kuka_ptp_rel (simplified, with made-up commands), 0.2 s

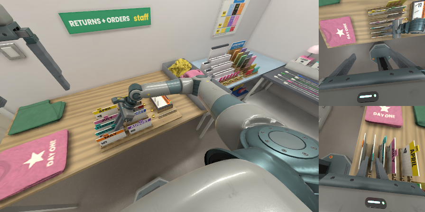R joints 68 32 -83 111 -100 55 -15, 533 40 909, 0 61 -79, 100 -1 -1, 26. L joints 122 37 -85 112 -56 102 -100, 461 155 1279, 0 0 -100, 0 -100 0, 128. Torso joints 740. Base. Camera 126 -36 1463, 59 -31 -75, -46 -89 0

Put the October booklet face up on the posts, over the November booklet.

R: PTP_REL {A1 -0.09, A2 0.00, A3 -0.01, A4 -0.14, A5 0.01, A6 -0.06, A7 -0.18}
